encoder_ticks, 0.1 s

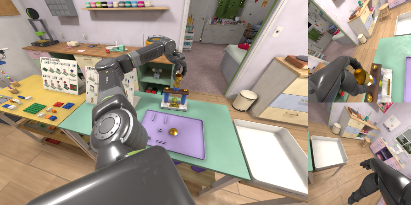R joints 97 50 -62 113 -107 100 -124, 456 -208 381, 0 0 -100, 100 0 0, 96, tips 15 -12 123, 21 106 124, 4 106 125, -13 107 122, -28 104 102. L joints 110 90 -97 87 87 -65 4, 434 589 263, 0 0 -100, -99 -13 0, 47, tips 15 -12 124, 23 -73 125, 6 -75 125, -10 -43 56, -22 -42 51. Torso joints 336. Base. Head 66 42. Camera 31 79 613, 29 67 -68, 91 -41 -1
3152,2623,1338,3333,836,3183,641,96,15,-12,123,21,106,124,4,106,125,-13,107,122,-28,104,102,3296,3070,939,3034,3034,1312,2097,47,15,-12,124,23,-73,125,6,-75,125,-10,-43,56,-22,-42,51,336,0,0,2048,2796,2529

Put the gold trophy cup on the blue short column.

3152,2623,1338,3333,836,3183,640,96,15,-12,123,21,106,124,4,106,125,-13,107,122,-28,104,102,3273,3035,954,2897,3274,1266,1673,32,18,-28,122,23,-65,124,6,-67,123,-10,-43,56,-21,-41,51,336,0,0,2048,2795,2529
